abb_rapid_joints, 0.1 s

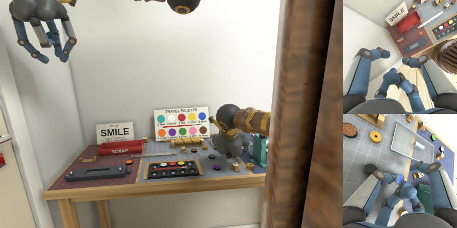R joints 11 -19 -29 104 -44 -65 153, 513 -176 21, 52 -38 -76, -59 -81 0, 15, tips 0 -14 177, 50 0 179, 0 20 176, 26 0 113. L joints -34 74 86 136 -58 -108 -4, 541 434 448, 39 0 -92, 0 -100 0, 30, tips 0 22 179, 50 0 179, 0 -27 179, 26 0 114. Torso joints 537. Camera -128 247 402, 94 -25 -25, -27 -96 -6
T_ROB_R: MoveAbsJ [10.6,-19.1,-29.2,103.9,-44.1,-65.0,152.5], vmax, fine, tool0;
T_ROB_R: g_MoveTo 15.2;
T_ROB_R: Set_thumb [0.0,-14.4,177.3];
T_ROB_R: Set_index [49.8,0.0,178.9];
T_ROB_R: Set_middle [0.0,20.4,175.9];
T_ROB_R: Set_ring [25.9,0.0,113.5];
T_ROB_L: MoveAbsJ [-34.4,73.7,85.6,136.2,-57.9,-107.6,-3.7], vmax, fine, tool0;
T_ROB_L: g_MoveTo 29.6;
T_ROB_L: Set_thumb [0.0,22.1,178.7];
T_ROB_L: Set_index [49.5,0.0,179.4];
T_ROB_L: Set_middle [-0.1,-27.1,178.7];
T_ROB_L: Set_ring [26.0,0.0,113.6];
Set_torso [536.5];

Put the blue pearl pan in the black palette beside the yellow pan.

T_ROB_R: g_MoveTo 0.0;
T_ROB_R: Set_thumb [0.0,-9.4,176.3];
T_ROB_R: Set_index [49.5,0.0,178.9];
T_ROB_R: Set_middle [0.0,15.4,173.9];
T_ROB_R: Set_ring [25.9,0.0,113.7];
T_ROB_L: g_MoveTo 29.1;
T_ROB_L: Set_thumb [0.0,21.8,179.3];
T_ROB_L: Set_index [49.4,0.0,179.4];
T_ROB_L: Set_middle [-0.1,-27.0,178.7];
T_ROB_L: Set_ring [25.8,0.0,113.8];
